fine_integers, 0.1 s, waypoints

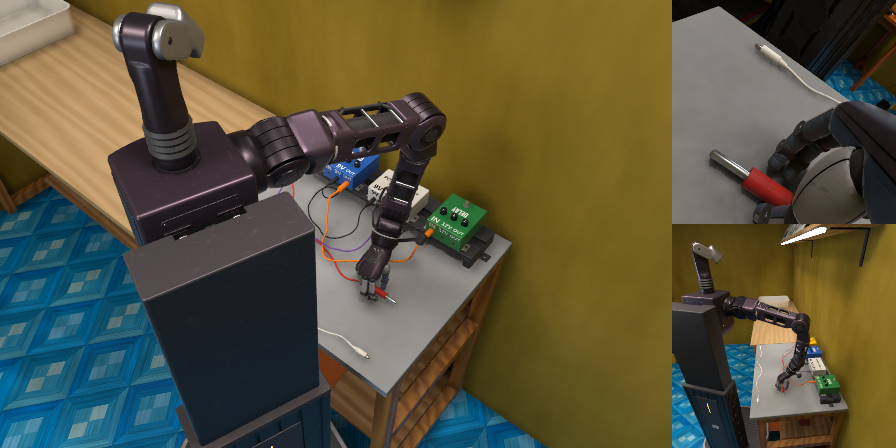R 47 -381 13, -15 -5 -99, -33 94 0, 25, tips 13 21 104, 20 58 105, 5 57 104, -8 34 56, -18 33 50. Base. Camera -618 123 1136, 59 -34 -73, -50 -87 0
4744,-38089,1261,5004,-29391,348,2464,1263,2060,10417,2007,5832,10541,520,5734,10441,-836,3367,5557,-1801,3255,4969,0,0,0

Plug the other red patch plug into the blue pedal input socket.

4878,-38286,1102,5004,-29389,432,1706,1262,2503,10418,2007,5338,10541,549,5451,10516,-838,3370,5573,-1746,3259,4863,-4,-38,4
